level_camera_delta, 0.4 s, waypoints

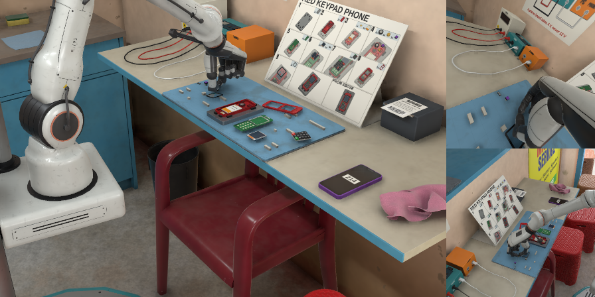R -28 779 1755, -5 100 2, 43 0 90, 0, tips 24 53 155, 26 77 158, 9 62 98, -14 58 87, -30 57 78. Base. Camera 791, -1 49 87, 100 2 0

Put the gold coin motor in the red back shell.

R500490500t500504498i500496498m500500500r500500499l501500500 B500500500
